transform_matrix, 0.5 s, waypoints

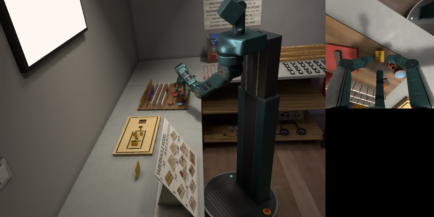R 82 -570 64, 0 0 -100, 57 82 0, 40, tips 0 -28 153, 25 14 153, -25 14 153. Base. Camera 902 1112 992, -31 -82 -48, -91 41 -11
matrix: -0.824 0.566 -0.001 0.082 0.566 0.824 0.002 -0.570 0.001 0.001 -1.000 0.064; gripper: 0.040; thumb: 0.000 -0.028 0.153; index: 0.025 0.014 0.153; middle: -0.025 0.014 0.153
base: 0.000 0.000 0.000

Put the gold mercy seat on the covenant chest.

matrix: -0.824 0.566 -0.004 0.082 0.566 0.824 -0.004 -0.571 0.002 -0.006 -1.000 0.030; thumb: 0.000 -0.028 0.152; index: 0.024 0.014 0.153
